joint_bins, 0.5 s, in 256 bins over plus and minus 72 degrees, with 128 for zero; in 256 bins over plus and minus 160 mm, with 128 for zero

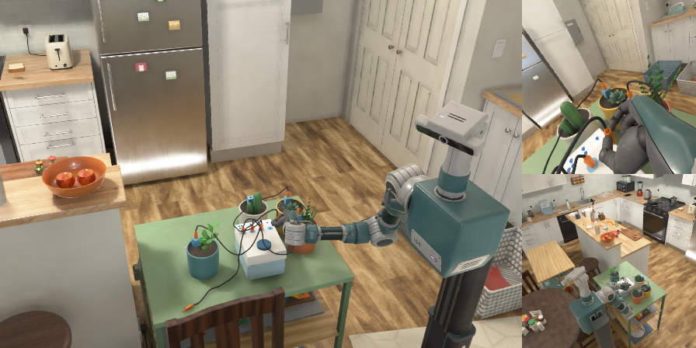R joints -13 24 18 105 -39 -97 153, 328 -577 183, 39 -75 -53, -88 -47 2, 1, tips 18 35 107, 19 58 108, 7 45 62, -10 44 55, -22 42 50. Torso joints 904. Base. Camera 953 841 1374, -31 -79 -54, -93 36 2

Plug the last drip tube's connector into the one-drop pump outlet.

133 126 129 115 125 137 131 0 128 131 125 129 125 126 128 128 128 128 128 128 128 128 128 128 128 128 128
